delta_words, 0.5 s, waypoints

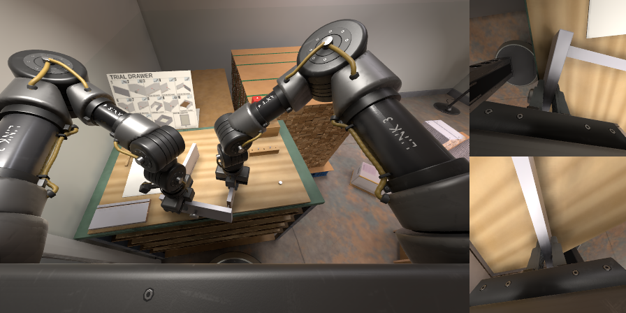R -7 557 285, 0 100 0, 98 0 -20, 15. L -172 538 206, -1 100 0, 20 0 98, 16. Base. Head 0 52. Camera 1514, 0 79 61, 100 0 0

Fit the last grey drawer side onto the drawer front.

R left 4 near 12 close 15 L right 0 cw 1 close 16 B500500500
